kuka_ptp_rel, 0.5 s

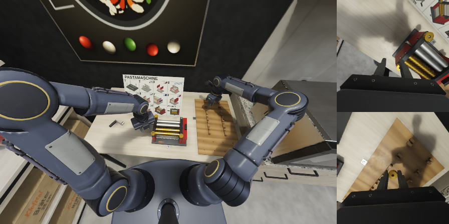R joints 41 52 47 79 -61 70 -16, 544 -343 951, 1 -1 -100, 59 -81 1, 25. L joints -28 24 -6 123 -24 44 66, 346 106 1006, 0 1 -100, 41 -91 -1, 37. Torso joints 593. Base. Head -3 55. Camera 45 -5 1596, 57 -3 -82, -6 -100 0

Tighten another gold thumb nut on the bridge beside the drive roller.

R: PTP_REL {A1 -3.60, A2 -5.41, A3 5.93, A4 15.34, A5 0.14, A6 0.43, A7 -1.90}
R: GRIP(0.0)
L: PTP_REL {A1 -7.80, A2 1.67, A3 -1.85, A4 0.32, A5 2.82, A6 -0.61, A7 19.81}
